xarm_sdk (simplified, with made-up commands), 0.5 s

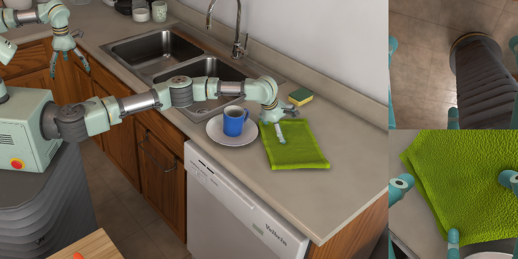R 330 -896 38, 34 -39 -86, -46 73 -51, 113, tips 0 -62 147, 61 34 146, -53 31 147. L 489 -13 130, 0 0 -100, 0 -100 0, 142, tips 0 82 147, 71 -41 147, -71 -41 147. Camera -858 -703 936, 78 9 -62, 12 -99 1
right.set_servo_cartesian([329.7, -895.8, 37.9, -149.3, 3.8, -145.3])
right.set_gripper_position(675)
right.move_thumb(0.0, -61.9, 146.9)
right.move_index(60.5, 34.4, 145.8)
right.move_middle(-53.5, 31.0, 147.0)
left.set_servo_cartesian([488.7, -13.3, 129.7, -179.9, 0.1, 0.1])
left.set_gripper_position(850)
left.move_thumb(0.0, 82.0, 146.6)
left.move_index(71.1, -41.0, 146.5)
left.move_middle(-71.1, -41.0, 146.5)

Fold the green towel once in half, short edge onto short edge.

right.set_servo_cartesian([336.7, -895.4, 36.9, -149.1, 4.2, -145.3])
right.set_gripper_position(795)
right.move_thumb(0.0, -70.5, 147.0)
right.move_index(69.1, 45.9, 143.5)
right.move_middle(-60.7, 35.1, 147.0)
left.set_servo_cartesian([488.9, -13.8, 129.6, -180.0, 0.1, 0.1])
